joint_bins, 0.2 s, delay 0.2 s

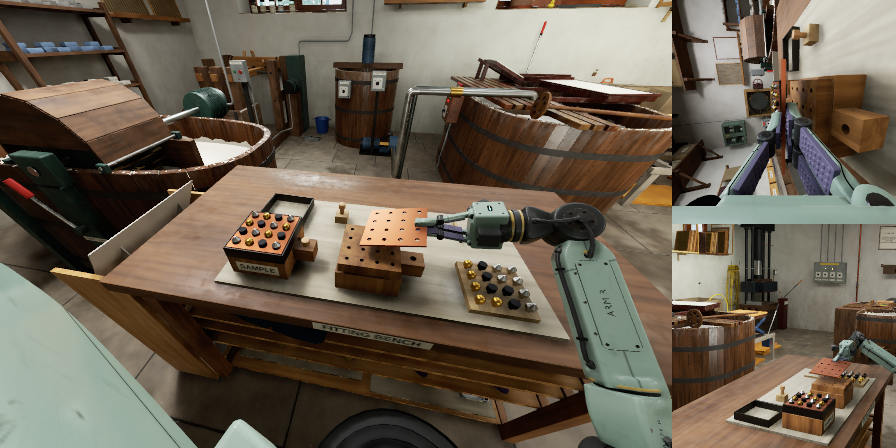R joints 62 69 -61 101 -39 83 34, 658 70 161, -21 95 -25, 5 -24 -97, 4. Torso joints 604. Base. Camera 230 43 483, 66 39 -64, 51 -86 0

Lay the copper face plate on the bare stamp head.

128 127 128 129 129 129 127 0 128 128 128 128
